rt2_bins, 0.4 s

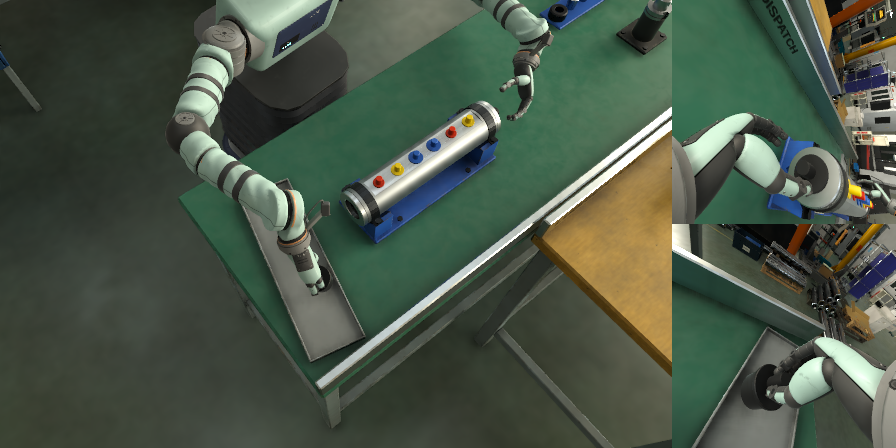R 709 -432 84, -4 20 -98, 87 -47 -13, 15, tips 13 25 105, 17 52 105, 3 52 105. L 685 221 86, 2 -99 11, -70 6 71, 62, tips 12 -2 104, 18 -76 106, 3 -76 105. Base. Camera 1070 -679 1178, -35 29 -89, 67 74 -2

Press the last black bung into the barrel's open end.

0 112 142 132 181 142 112 255 128 131 126 128 126 127 128 126 127 128 128 128 128 128 128 60 128 128 128 127 128 128 128 128 128 128 128 128
